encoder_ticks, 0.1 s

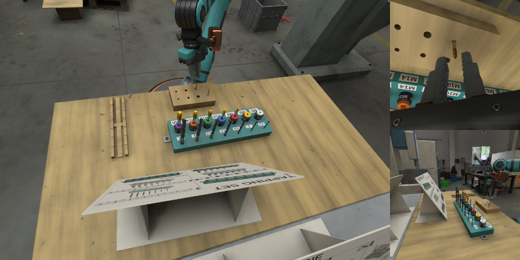R joints 48 -44 135 14 83 -69, 228 -105 99, 24 9 -97, -34 94 0, 19. Camera 751 -438 627, -46 33 -83, 45 89 11
2589,1548,3585,2205,2995,1267,19

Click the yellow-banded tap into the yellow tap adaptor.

2561,1552,3597,2203,2973,1291,19
